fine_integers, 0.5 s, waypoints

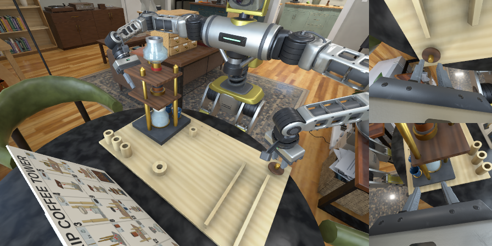R 361 -305 925, 0 64 -77, 100 0 0, 52. L 276 345 822, -30 17 -94, -48 -88 0, 32. Base. Camera 792 312 1296, -61 -47 -64, -64 77 4
36118,-30465,92490,-18124,-18195,-6575,5242,27580,34500,82217,-29140,7461,5097,3150,0,0,0

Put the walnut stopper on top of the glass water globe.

39913,-34647,105354,-27138,-14312,-1817,5242,27633,34503,82261,-29140,7467,5075,3150,-21,0,-1
